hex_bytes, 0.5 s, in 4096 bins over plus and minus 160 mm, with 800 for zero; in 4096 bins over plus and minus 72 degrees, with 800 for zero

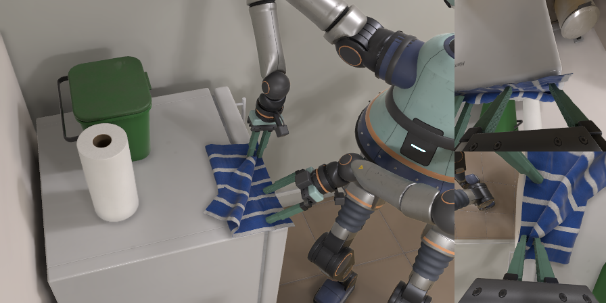R 85 1086 987, -18 98 -8, -95 -19 -27, 16. L 117 1097 826, -80 61 -2, 2 0 -100, 80. Camera 1113, 1 74 67, 100 -1 0

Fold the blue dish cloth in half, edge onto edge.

8158276FE8027F880DACE800800800800800800000
